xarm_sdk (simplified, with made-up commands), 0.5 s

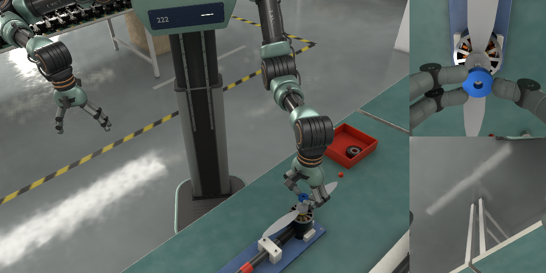R 321 -352 294, 0 0 -100, 0 100 0, 126, tips 0 -75 146, 12 74 147, -12 74 147. L 562 271 153, 0 0 -100, -83 -56 0, 20, tips 0 21 129, 12 -16 131, -12 -16 131. Base. Camera 1121 46 868, -77 -3 -64, 4 99 -10
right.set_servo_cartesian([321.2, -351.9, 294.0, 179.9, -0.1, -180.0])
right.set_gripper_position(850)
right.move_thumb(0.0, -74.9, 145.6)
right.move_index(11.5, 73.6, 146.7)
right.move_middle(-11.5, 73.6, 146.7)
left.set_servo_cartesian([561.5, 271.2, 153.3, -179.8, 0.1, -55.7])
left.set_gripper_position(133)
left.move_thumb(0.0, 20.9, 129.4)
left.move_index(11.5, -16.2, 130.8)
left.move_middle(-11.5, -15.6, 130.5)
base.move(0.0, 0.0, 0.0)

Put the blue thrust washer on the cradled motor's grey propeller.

right.set_servo_cartesian([321.6, -352.3, 293.8, 180.0, -0.1, -180.0])
left.set_servo_cartesian([561.5, 271.0, 146.6, -179.8, 0.1, -55.7])
left.set_gripper_position(32)
left.move_thumb(0.0, 17.1, 128.0)
left.move_index(11.5, -11.3, 128.8)
left.move_middle(-11.5, -12.9, 129.1)
base.move(0.0, -0.1, 0.0)
